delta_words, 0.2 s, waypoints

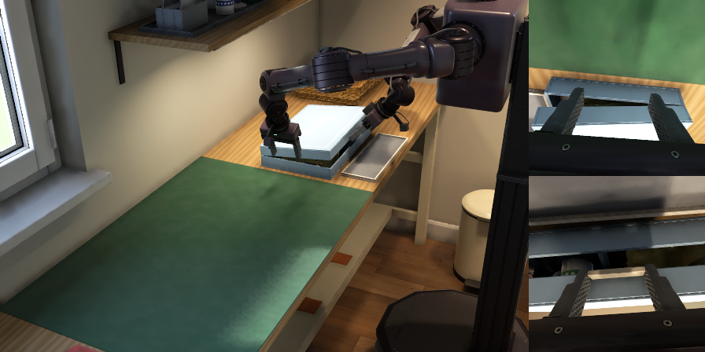R 286 870 1966, -59 75 30, -45 0 -89, 60. L 46 849 1779, 18 91 37, -90 0 43, 71. Base. Camera 954, -1 46 89, 100 2 0

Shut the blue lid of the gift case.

R right 1 down 10 tipnear 1 tipright 1 close 3 L right 0 tipaway 0 B500500500
